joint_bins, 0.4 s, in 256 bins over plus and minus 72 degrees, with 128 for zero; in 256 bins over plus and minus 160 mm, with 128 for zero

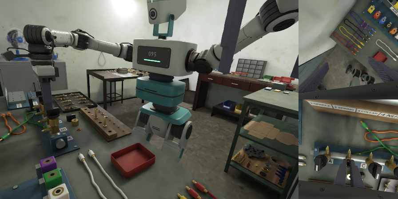R joints 101 19 -100 59 -78 89 -128, 590 -149 947, 0 0 -100, -22 -98 0, 11. L joints 145 49 -131 61 117 -110 40, 464 464 1175, 0 0 -100, 59 -81 0, 128. Torso joints 327. Base. Camera 811 461 1195, -78 -54 -32, -59 81 8

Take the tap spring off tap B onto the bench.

138 128 127 130 135 135 131 1 128 128 128 127 128 128 128 255 127 128 128 128
